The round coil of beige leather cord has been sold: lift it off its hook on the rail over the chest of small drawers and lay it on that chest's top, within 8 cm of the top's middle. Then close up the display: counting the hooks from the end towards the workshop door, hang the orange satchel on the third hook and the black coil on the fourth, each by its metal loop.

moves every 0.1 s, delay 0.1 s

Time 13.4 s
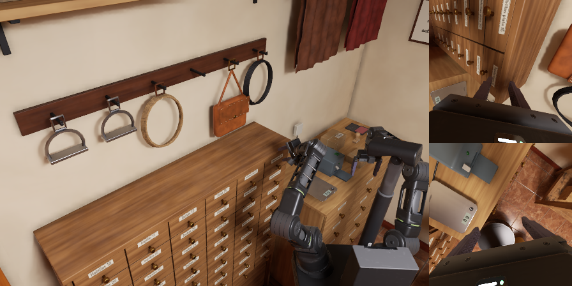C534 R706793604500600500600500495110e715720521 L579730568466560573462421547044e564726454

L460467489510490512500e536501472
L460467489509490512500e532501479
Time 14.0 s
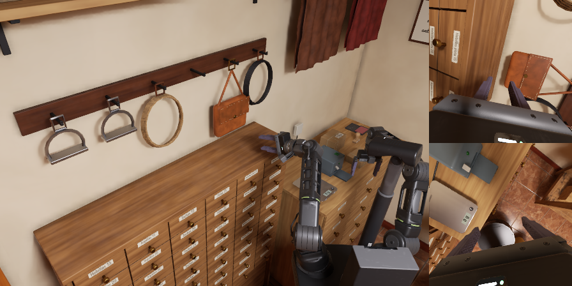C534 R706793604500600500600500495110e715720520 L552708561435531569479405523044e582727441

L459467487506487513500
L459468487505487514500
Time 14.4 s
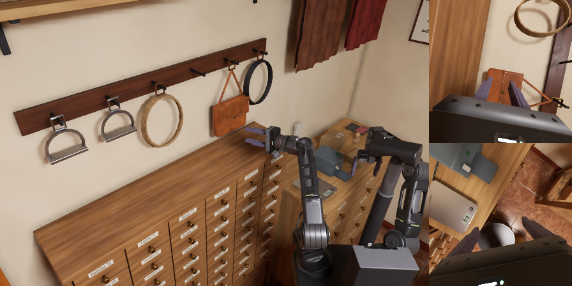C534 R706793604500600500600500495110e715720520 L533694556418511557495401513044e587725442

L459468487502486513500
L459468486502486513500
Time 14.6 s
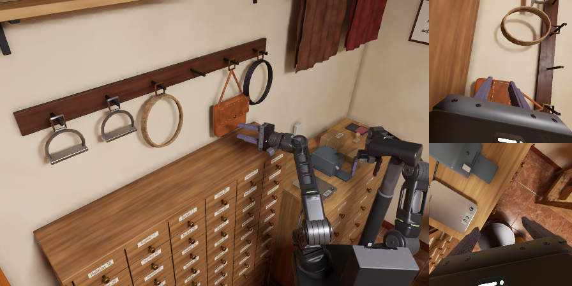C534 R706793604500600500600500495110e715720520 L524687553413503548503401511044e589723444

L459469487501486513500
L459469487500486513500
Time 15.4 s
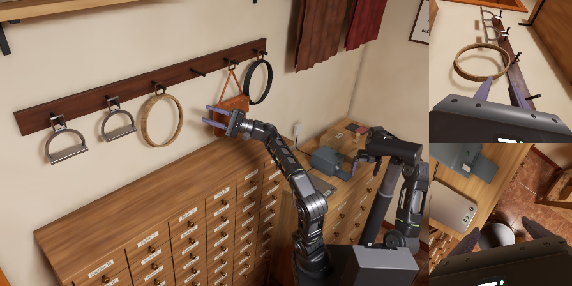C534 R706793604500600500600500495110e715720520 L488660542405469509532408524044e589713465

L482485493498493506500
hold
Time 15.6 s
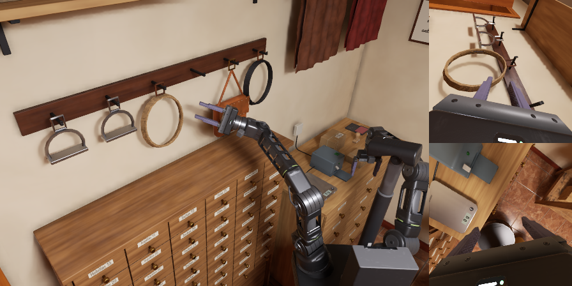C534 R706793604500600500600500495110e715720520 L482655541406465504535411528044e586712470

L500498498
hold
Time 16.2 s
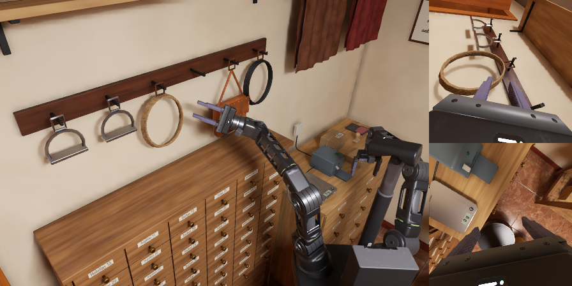C534 R706793604500600500600500495110e715720520 L482655540407463502536411529044e586711472

hold
hold
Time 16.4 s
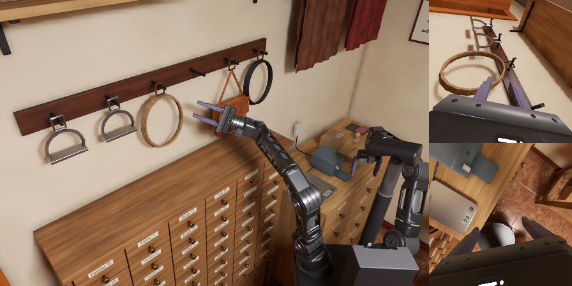C534 R706793604500600500600500495110e715720520 L482655540407463502536411529044e586711471

hold
L489494498
L477488498
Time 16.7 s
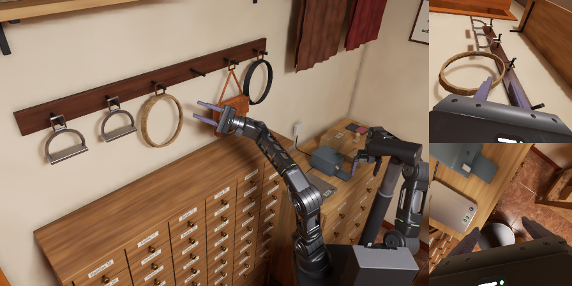C534 R706793604500600500600500495110e715720520 L481654540407463502536411529044e585711473

L470485498
L468484498
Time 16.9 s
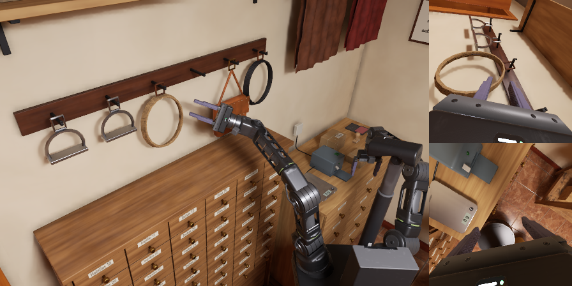C534 R706793604500600500600500495110e715720520 L475651540407464502535411529044e582711477

L469484498
L471485498
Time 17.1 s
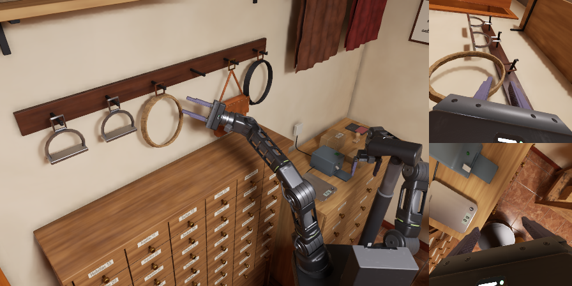C534 R706793604500600500600500495110e715720520 L469649540407464502535411529044e580711479

L475488498
L479490498
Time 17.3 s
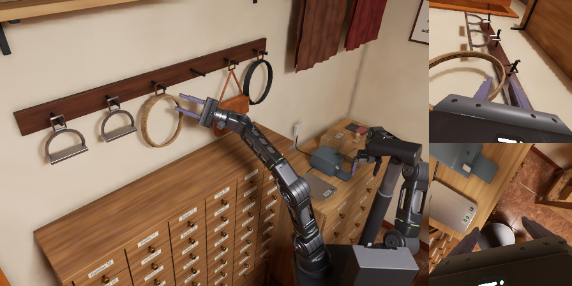C534 R706793604500600500600500495110e715720520 L463646540407464502535411529044e577712485

L482491498
L485492499
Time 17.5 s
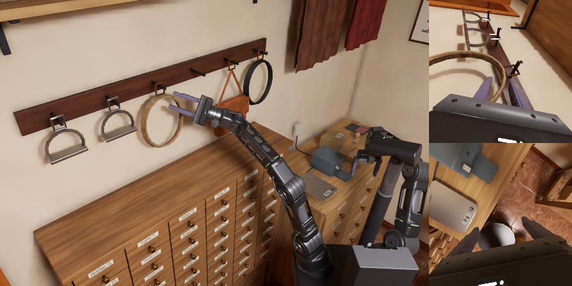C534 R706793604500600500600500495110e715720520 L456643540407464502535411529044e572714491

L492495499
hold
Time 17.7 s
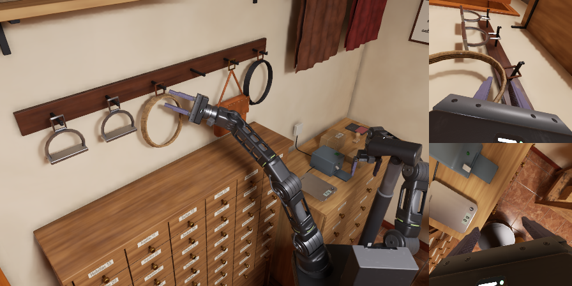C534 R706793604500600500600500495110e715720520 L454642540407464502535411529044e571714493

hold
L502498497500500501460
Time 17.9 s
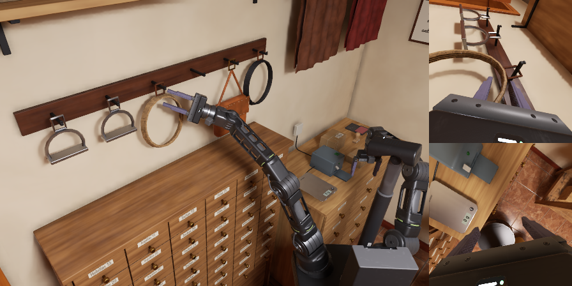C534 R706793605500600500600500495110e715720520 L453642540407464502536411529044e570715494

L501498498500500501460
L501499499501500500460
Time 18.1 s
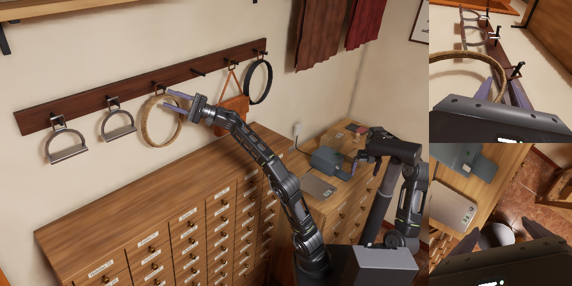C534 R706793604500600500600500495110e715720520 L453642540407463502536411529044e570715494

hold
L501499498500500500460
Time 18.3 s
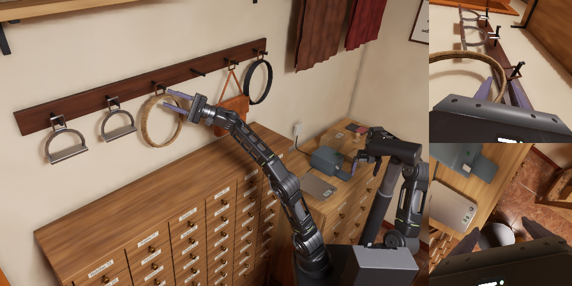C534 R706793604500600500600500495110e715720520 L453642540407463502536411529041e570715494

hold
hold
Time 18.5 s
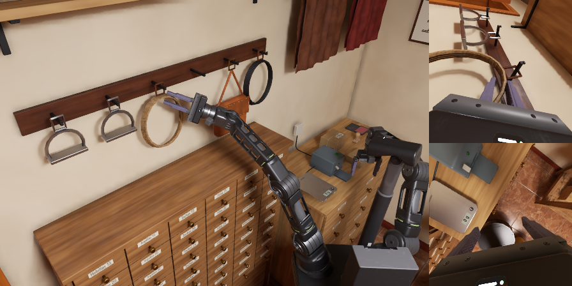C534 R706793604500600500600500495110e715720520 L453642540407463502536411529019e570715494

hold
hold
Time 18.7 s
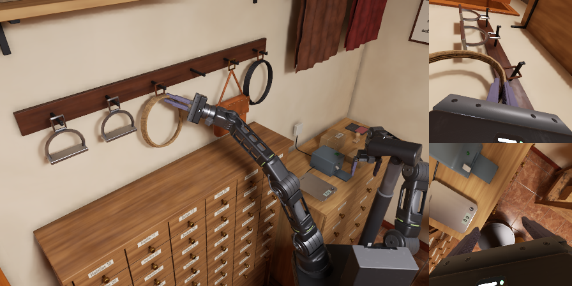C534 R706793604500600500600500495110e715720520 L453642540407463502536411529010e570715494

hold
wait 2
L503491497
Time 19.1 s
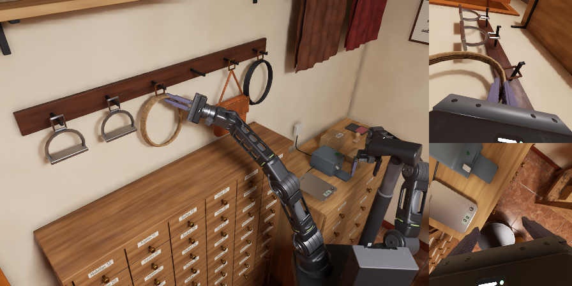C534 R706793604500600500600500495110e715720520 L453642540407463502536411529010e570715494

L505485495
L509485490
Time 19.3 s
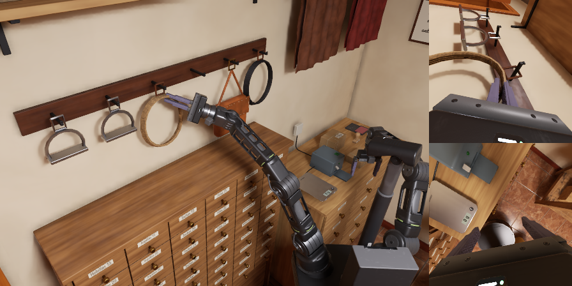C534 R706793604500600500600500495110e715720520 L453641540407464502535411529010e570715495

L512491486
L518495478
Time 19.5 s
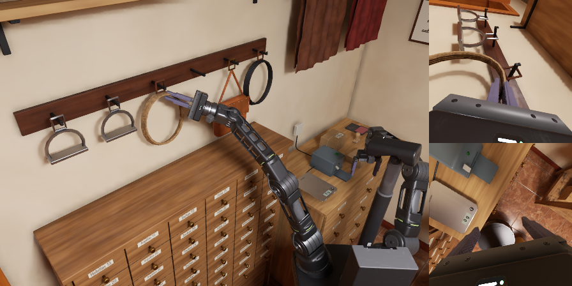C534 R706793605500600500600500495110e715720520 L454639539407464502535411529010e570715495

L523498473
L523506470497501501500
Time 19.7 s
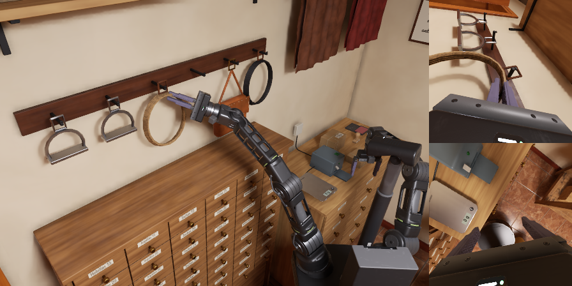C534 R706793604500600500600500495110e715720520 L459638533407463502536411529010e576712485

L517517471494502500500
L505533476489504499500
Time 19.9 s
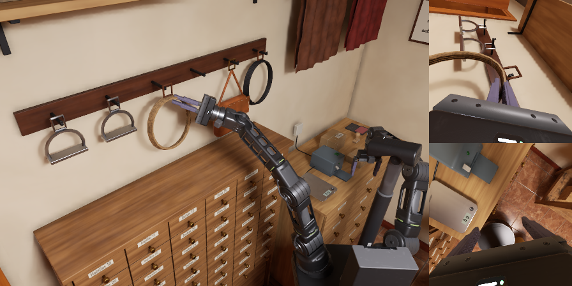C534 R706793604500600500600500495110e715720520 L463639529407463503536412530010e579712480

L495545485485506499500
L491550491484506498500e514506469
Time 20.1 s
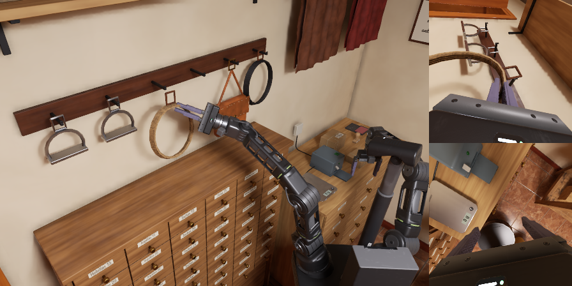C534 R706793604500600500600500495110e715720521 L464649523407465511537415538010e587712467

L491549494483506497500
L493546498483506497500
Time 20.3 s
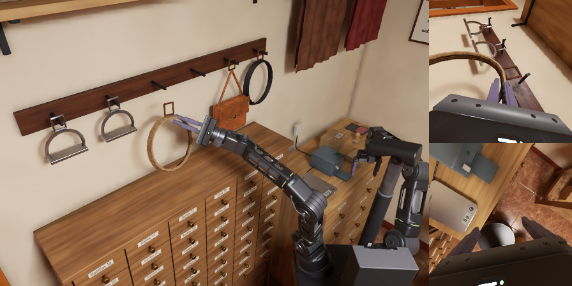C534 R706793604500600500600500495110e715720521 L462658521407467518537418544010e589713463

L495542500483507497500
L497538504483507497500
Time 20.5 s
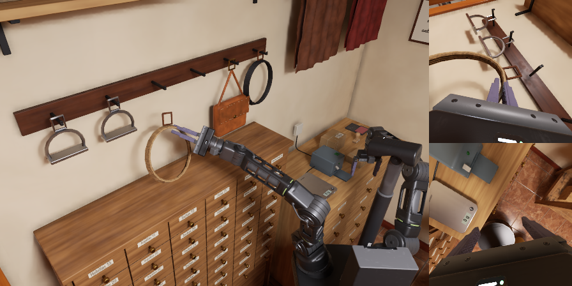C534 R706793604500600500600500495110e715720521 L460669521408472526538424552010e590714459

L498535507483507497500
L500532511483507497500
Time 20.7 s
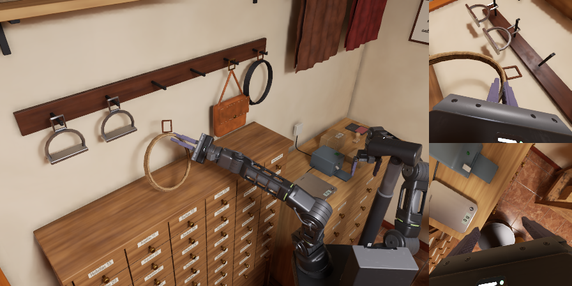C534 R706793604500600500600500495110e715720521 L459678522409478534539430559010e592715457

L501528513483507497500
L503525516483508497500
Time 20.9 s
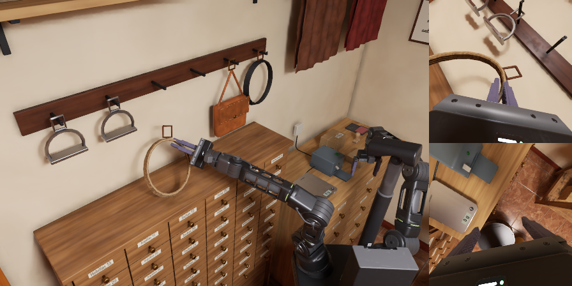C534 R706793604500600500600500495110e715720520 L459685524410486542541436565010e594714459

L505523517483508497500
L507521517483508498500
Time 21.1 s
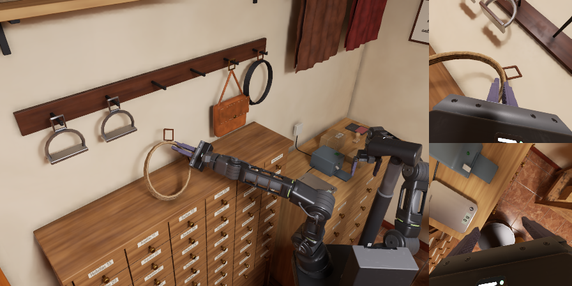C534 R706793604500600500600500495110e715720520 L459691528413494549543444570010e596711465

L509520518483509498500
L510519517484510497500
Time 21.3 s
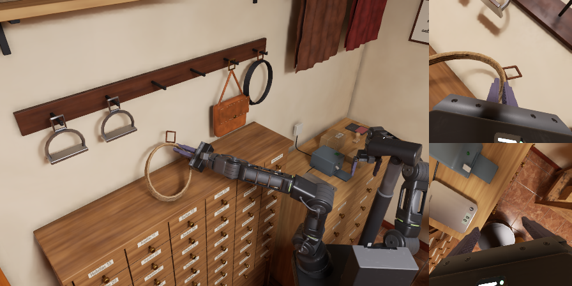C534 R706793604500600500600500495110e715720520 L461698533417505556547454575010e597710472

L511520515484509497500
L513520513484509498500
